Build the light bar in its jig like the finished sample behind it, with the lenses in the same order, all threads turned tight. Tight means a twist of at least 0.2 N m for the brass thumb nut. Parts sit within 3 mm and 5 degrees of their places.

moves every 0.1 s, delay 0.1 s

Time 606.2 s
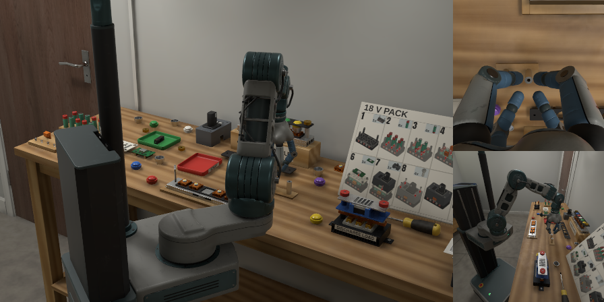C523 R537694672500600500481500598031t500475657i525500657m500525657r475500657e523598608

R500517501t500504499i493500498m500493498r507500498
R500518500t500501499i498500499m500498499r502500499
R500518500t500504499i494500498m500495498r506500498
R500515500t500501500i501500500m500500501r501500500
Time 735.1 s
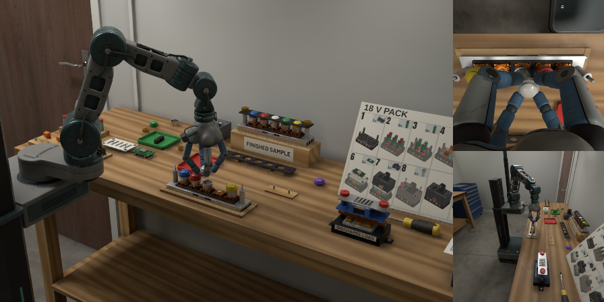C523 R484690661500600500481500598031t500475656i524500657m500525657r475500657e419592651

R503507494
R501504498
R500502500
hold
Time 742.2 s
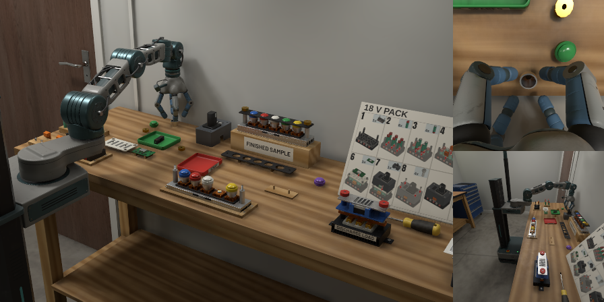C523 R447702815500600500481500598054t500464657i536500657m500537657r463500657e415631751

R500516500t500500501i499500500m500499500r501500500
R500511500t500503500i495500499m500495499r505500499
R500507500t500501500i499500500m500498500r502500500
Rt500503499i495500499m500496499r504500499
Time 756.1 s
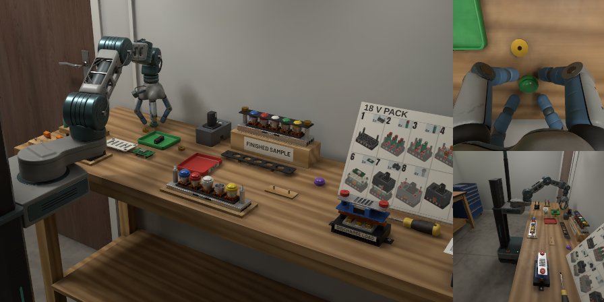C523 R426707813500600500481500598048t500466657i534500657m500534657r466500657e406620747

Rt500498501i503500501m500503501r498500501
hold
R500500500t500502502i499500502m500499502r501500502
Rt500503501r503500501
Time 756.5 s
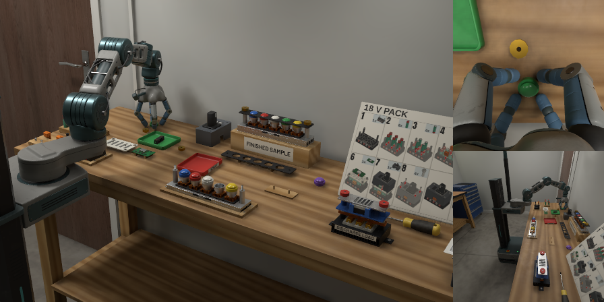C523 R426709813500600500481500598046t500467657i533500657m500532657r468500657e406620748

Rt500504500
Rt500506500i495500500m500495500r505500500
Rt500506500i495500500m500494500r505500500
Rt500505500i495500500r505500500
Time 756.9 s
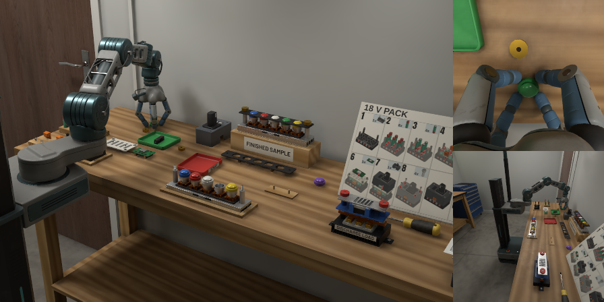C523 R426709813500600500481500598036t500473658i528500658m500528658r472500658e406620748

Rt500501500i495500500m500499500r505500500
Rt500503499i497500499m500496499r503500499
Rt500507497i492500496m500491496r508500496
Rt500510496i487500494m500485494r513500494
Rt500510495i486500493m500484493r515500493
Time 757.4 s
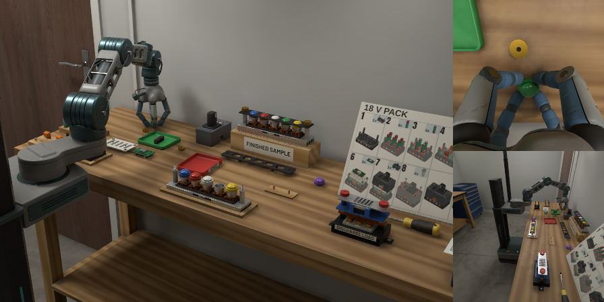C523 R426709813500600500481500598031t500476658i525500657m500526658r475500658e406620748

Ri487500494
Rr514500494
hold
hold
R501492500
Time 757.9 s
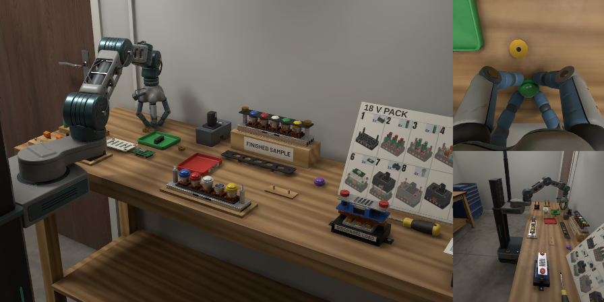C523 R426709813500600500481500598030t500476657i524500657m500525658r475500657e406620748

R501484499
R502474495e502491491
R504467489
R510464477
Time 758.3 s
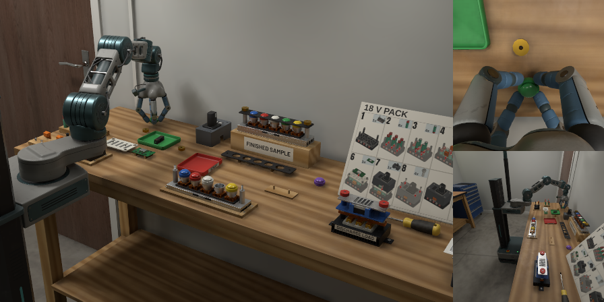C523 R426703812500600500481500598030t500476657i524500657m500525658r475500657e406618746

R514466466
R518473457
R520482452
R521489450
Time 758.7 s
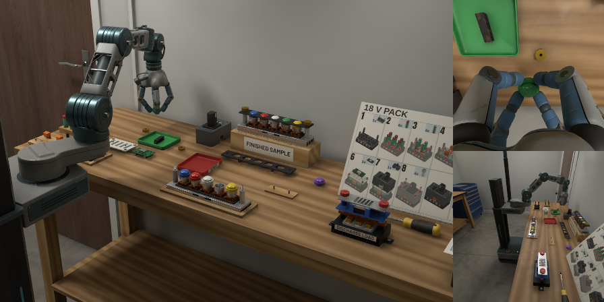C523 R432689799501600501481499598030t500476657i524500657m500525658r475500657e408607732

R522494450
R522497449
R521499449
R521499449
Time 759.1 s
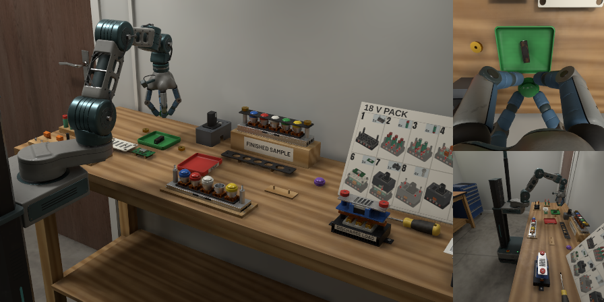C523 R441686778500600501481499598030t500476657i524500657m500525658r475500657e412599715

R522500449
R522500449
R522500449
R521499449
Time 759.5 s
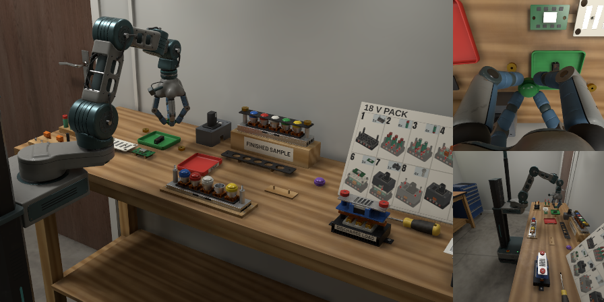C523 R450686756500600501481499598030t500476657i524500657m500525658r475500657e414594699

R522499449
R522500449499500500500e504498468
R522500449t500508497
R521500449
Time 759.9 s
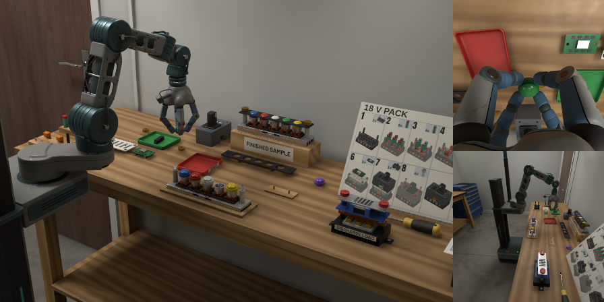C523 R459686734500600500481500598030t500476657i524500657m500525658r475500657e415592684

R521500449
R522500449
R522499449
R522499449
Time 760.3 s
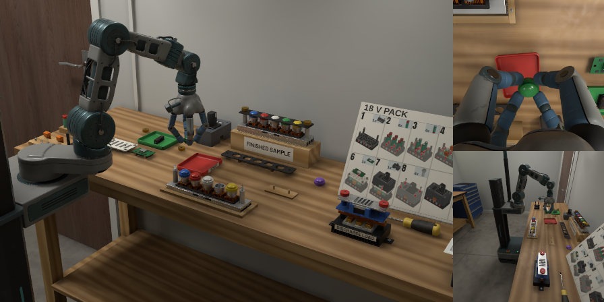C523 R469686712500600500481500598030t500476657i524500657m500525658r475500657e416591672

R521500450
R522500449
R522500449
R521501449
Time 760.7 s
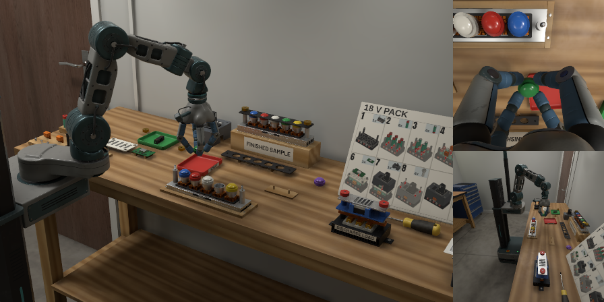C523 R478685690500600500481500598030t500476657i524500657m500525658r475500657e418591663

R521502450
R522504450
R521505451
R518507458m499484492
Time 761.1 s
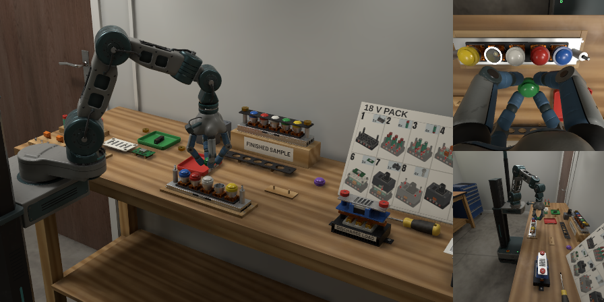C523 R487686668500600500481500598030t500476657i524500657m500525658r475500657e422593655

R514509468
R509510479
R505509488
R502507495
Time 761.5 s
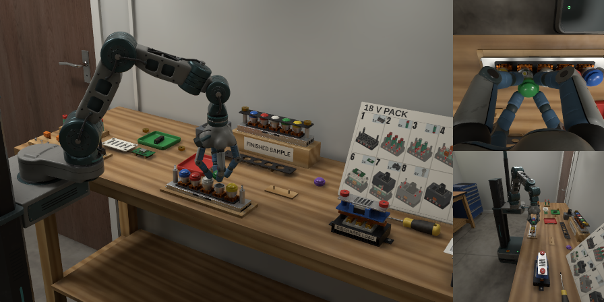C523 R494691653500600500481500598030t500476657i524500657m500525657r475500657e428596649

R501504499
R500502500
hold
hold
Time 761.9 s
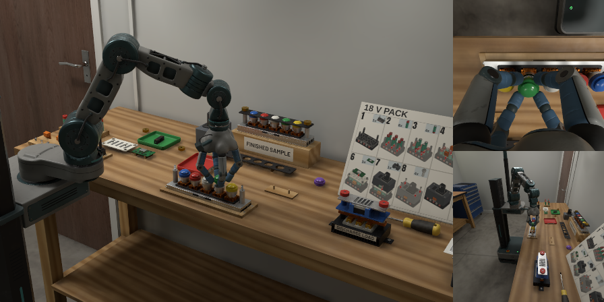C523 R494692652500600500481500598030t500476657i524500657m500525657r475500657e429597649

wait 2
R500501501
R500503501
R500505501
R499505500
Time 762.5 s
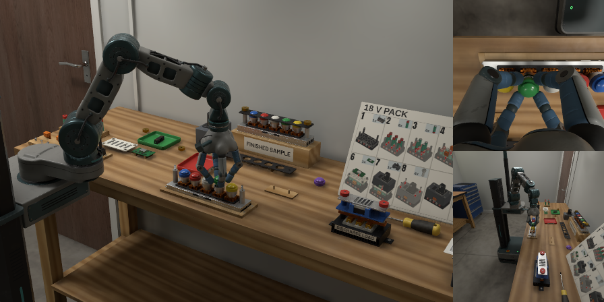C523 R494693652500600500481500598030t500476657i524500657m500525657r475500657e429597649

R499505500
R500506500
R500505500
Rt500508497m499485493r514500493
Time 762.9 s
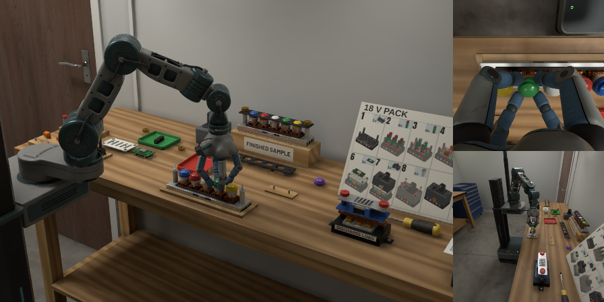C523 R494696652500600500481500598030t500476657i524500657m500525657r475500657e430597649

R500501500
Rm499486494r514500494
Rt500504499i494500498m500493498r507500498
Rt500499500i501500500m500501500r499500500
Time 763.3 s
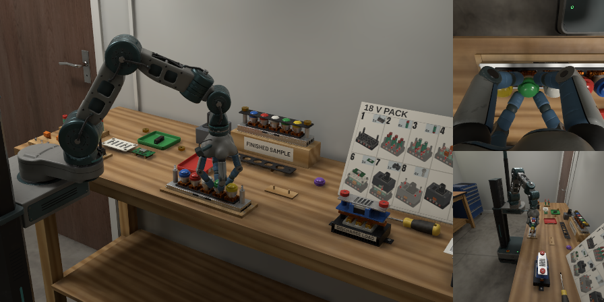C523 R494696652500600500481500598030t500476657i525500657m500525657r475500657e430597649

Rt500498500i502500500m500502500r498500500
Rt500496500i504500500m500504500r496500500
Rt500496500i504500500m500504500r496500500
hold
Rt500498500
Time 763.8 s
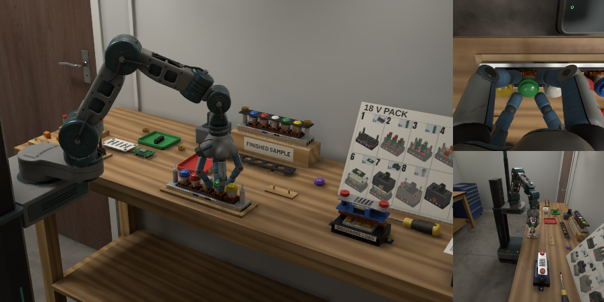C523 R494696652500600500481500598040t500471658i529500658m500530658r470500658e430597649

hold
Rt500499500i501500500
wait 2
R500493500
R500486501t500495500i506500500m500505500r494500500
R503481508t500483500i517500500m500517500r483500500
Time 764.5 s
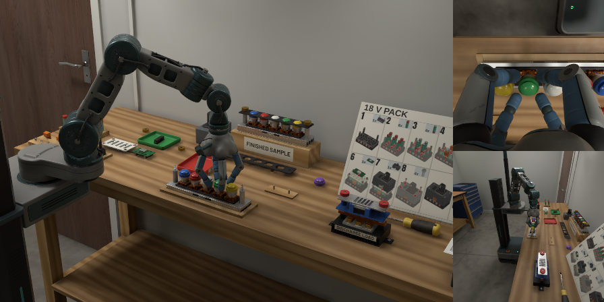C523 R494693653500600500481500598044t500468658i531500658m500531658r469500658e429597649

R508480517t500478500i522500500m500522500r478500500e500501506
R515485530e508505513
R519491540e516508520
R521495546
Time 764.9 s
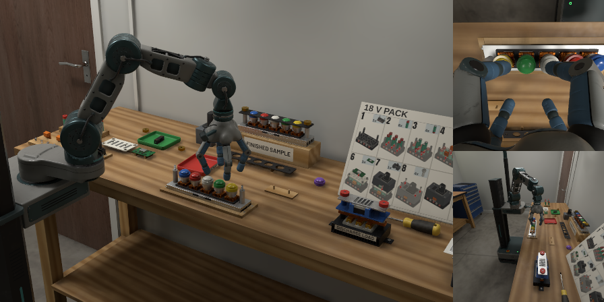C523 R498687661500600500481500598084t500448658i551500658m500551658r449500658e430597652

R522498546
R522499545
R522499545
R521500546
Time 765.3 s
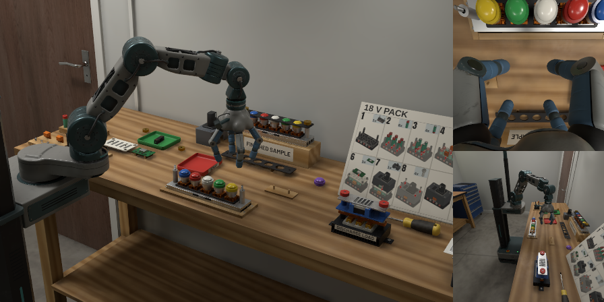C523 R508686681500600500481500598087t500447658i553500658m500553658r447500658e439602663

R521501546
R522503545
R522505545
R521509545
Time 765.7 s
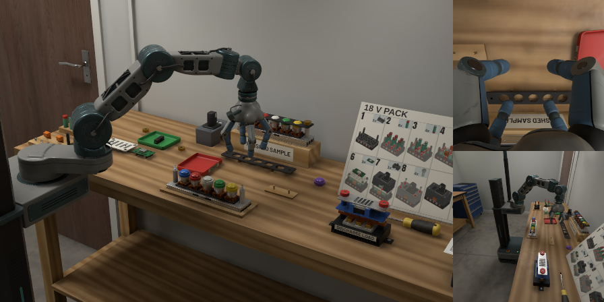C523 R517687701500600500481500598087t500447658i553500658m500553658r447500658e448611677

R520512543
R517517535
R513519526
R508517515
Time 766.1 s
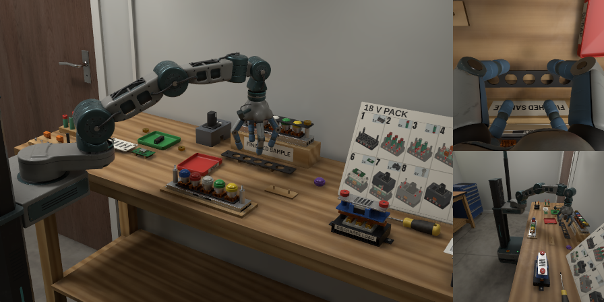C523 R524693717499600500481500598087t500447658i553500658m500553658r447500658e456627691

R504514507
R502508501
hold
hold
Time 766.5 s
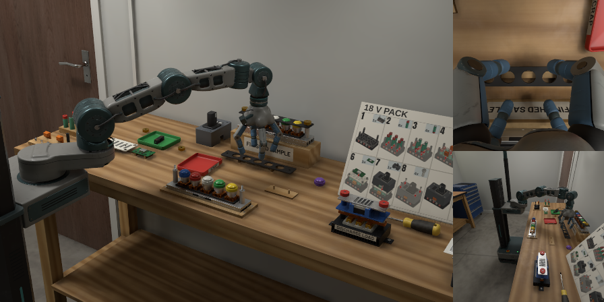C523 R526698720500600500481500598087t500447658i553500658m500553658r447500658e458634695

hold
hold
R501504500t500501500i499500500m500499500r501500500
R501509500t500504499i493500499m500493499r507500499
R501514501t500501500i499500500m500499500r501500500
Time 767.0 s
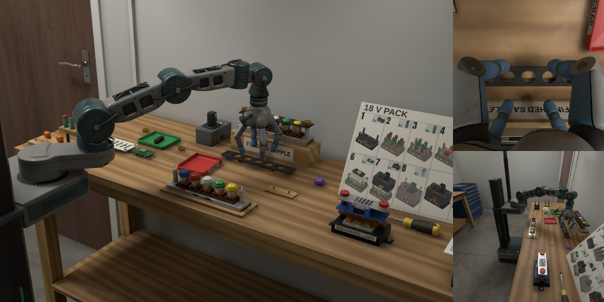C523 R526698720500600500481500598087t500447658i553500658m500553658r447500658e458634695

R500517500t500505499i493500499m500492499r507500499
R500518500500499500500t500499500i502500500m500502500r498500500
R500516500
R500511500
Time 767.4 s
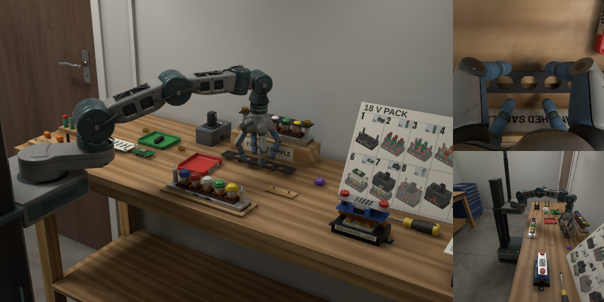C523 R526705720500600500481500598078t500451657i548500657m500548657r452500657e459636695

R500507500
R500503500
hold
hold
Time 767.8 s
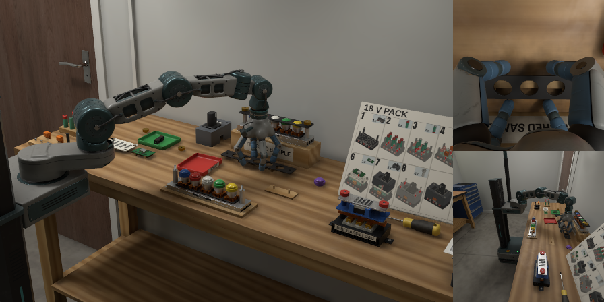C523 R526709720500600500480500598084t500448657i551500657m500551657r449500657e459637695

hold
Rt500505500i495500500m500495500r505500500
hold
Rm500495500
Rt500504500i495500500m500495500r505500500
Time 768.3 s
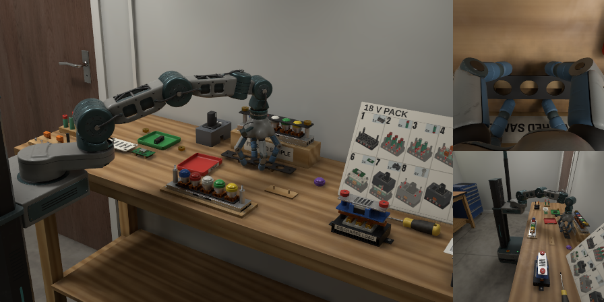C523 R526709720500600500480500598075t500453657i547500657m500547658r453500657e459636695

Rt500504500i495500500m500495500r505500500
Rt500504500m500495500
Rt500501500i500500501m500499500r501500500
Rt500504499i493500498m500493498r506500498
Rt500508498i486500496m500486496r514500496
Rt500512497i480500494m500480494r519500495
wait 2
Rm500483495
hold
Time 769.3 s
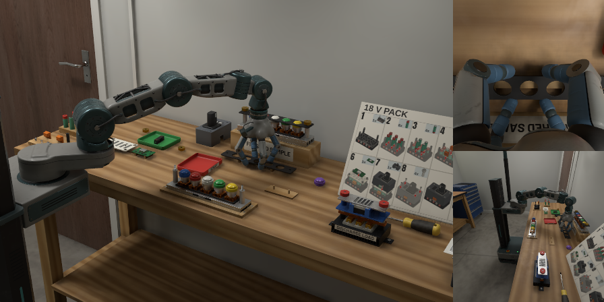C523 R526709720500600500480500598065t500457657i542500657m500542657r458500657e459636695

hold
R500493500
R499485500
R498475497
R495469493e495483492
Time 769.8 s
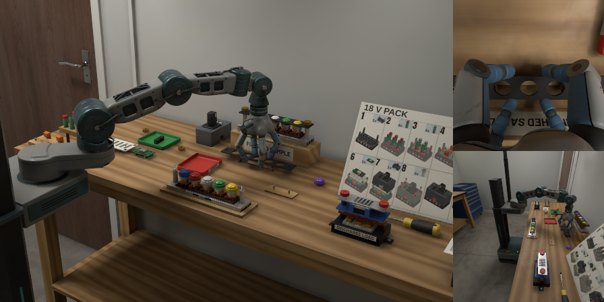C523 R526703720500600500480500598065t500457657i542500657m500542657r458500657e458634694

R489466483e490469481
R482467473
R476473464
R473481461
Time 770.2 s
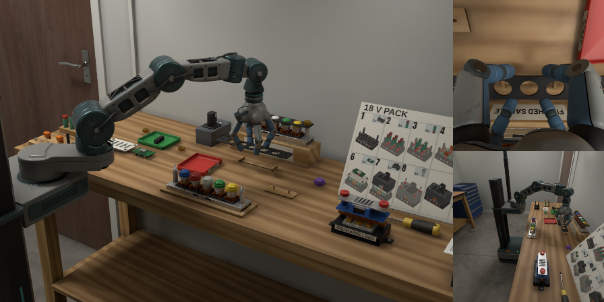C523 R521691711501600500481500598065t500457657i542500657m500542657r458500657e454622688

R472488459
R471493458
R470496457500501501500
R471498457
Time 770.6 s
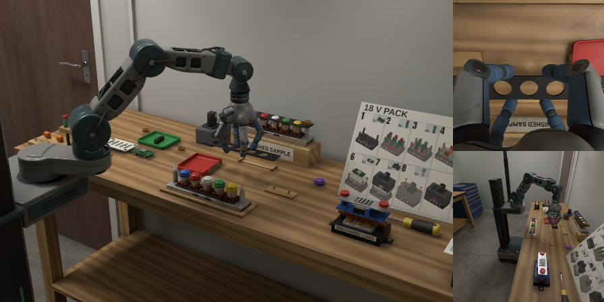C523 R509686694501600500481500598065t500457657i542500657m500542657r458500657e443606673

R471500457
R471501457
R471501457
R472502459
